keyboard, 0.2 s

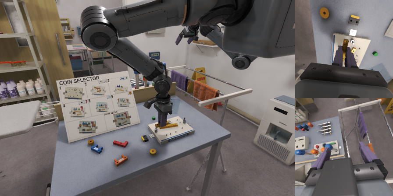R 259 128 1164, -27 72 64, 92 0 39, 94. L 66 453 623, 0 100 0, -40 0 92, 13. Base. Camera 547, -1 45 90, 100 2 0

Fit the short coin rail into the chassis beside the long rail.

L> d46 f4 w13 q7 x13
